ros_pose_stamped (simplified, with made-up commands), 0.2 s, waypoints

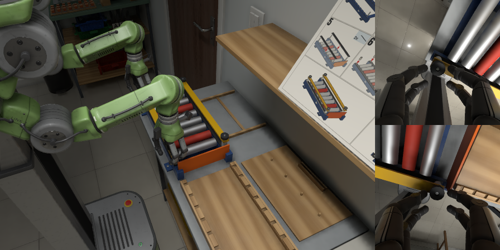R 338 -208 113, -7 -2 -100, 33 -94 0, 38, tips 19 -27 146, 18 27 147, -18 27 147, -18 -27 147. L 340 191 112, -6 -3 -100, 44 -90 0, 39, tips 19 27 146, 18 -27 146, -18 -27 147, -18 27 146. Base. Camera 190 -795 799, 25 69 -68, 92 -38 -5
right_pose: {position: {x: 0.3382, y: -0.2078, z: 0.1131}, orientation: {x: 0.985, y: 0.169, z: -0.034, w: 0.006}}
right_gripper: {position: 0.0384}
right_thumb: {thumb_x: 0.0185, thumb_y: -0.0270, thumb_z: 0.1462}
right_index: {index_x: 0.0184, index_y: 0.0274, index_z: 0.1469}
right_middle: {middle_x: -0.0184, middle_y: 0.0273, middle_z: 0.1468}
right_ring: {ring_x: -0.0184, ring_y: -0.0271, ring_z: 0.1467}
left_pose: {position: {x: 0.3401, y: 0.1911, z: 0.1122}, orientation: {x: 0.974, y: 0.224, z: -0.035, w: 0.006}}
left_gripper: {position: 0.0386}
left_thumb: {thumb_x: 0.0185, thumb_y: 0.0273, thumb_z: 0.1465}
left_index: {index_x: 0.0184, index_y: -0.0273, index_z: 0.1465}
left_middle: {middle_x: -0.0184, middle_y: -0.0270, middle_z: 0.1465}
left_ring: {ring_x: -0.0184, ring_y: 0.0273, ring_z: 0.1464}
base: {forward: 0.0000, left: 0.0000, turn_left: 0.000}

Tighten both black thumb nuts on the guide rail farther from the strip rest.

right_pose: {position: {x: 0.3380, y: -0.2074, z: 0.1127}, orientation: {x: 0.985, y: 0.170, z: -0.035, w: 0.006}}
right_gripper: {position: 0.0349}
right_thumb: {thumb_x: 0.0185, thumb_y: -0.0250, thumb_z: 0.1472}
right_index: {index_x: 0.0184, index_y: 0.0244, index_z: 0.1469}
right_middle: {middle_x: -0.0184, middle_y: 0.0243, middle_z: 0.1468}
right_ring: {ring_x: -0.0184, ring_y: -0.0241, ring_z: 0.1467}
left_pose: {position: {x: 0.3401, y: 0.1913, z: 0.1125}, orientation: {x: 0.974, y: 0.222, z: -0.034, w: 0.006}}
left_gripper: {position: 0.0352}
left_thumb: {thumb_x: 0.0185, thumb_y: 0.0253, thumb_z: 0.1465}
left_index: {index_x: 0.0184, index_y: -0.0243, index_z: 0.1465}
left_middle: {middle_x: -0.0184, middle_y: -0.0240, middle_z: 0.1465}
left_ring: {ring_x: -0.0184, ring_y: 0.0253, ring_z: 0.1464}
